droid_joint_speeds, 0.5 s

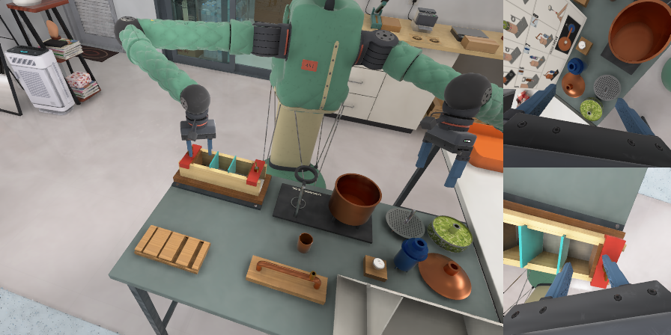R joints 106 78 -109 125 -90 85 31, 593 -428 887, 0 0 -100, 27 -96 0, 55. L joints 77 51 -59 115 -106 101 -27, 757 248 1042, 34 -2 -94, -94 -11 -33, 110. Torso joints 565. Base. Camera 1319 -222 1525, -73 -2 -69, -8 99 6

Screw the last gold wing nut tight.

[-0.01, 0.19, 0.03, 0.09, -0.02, 0.05, -0.54, 0.49, 0.00, 0.00, 0.00, 0.00, 0.00, 0.00, 0.00, 0.00, 0.000, 0.000, 0.000, 0.002]
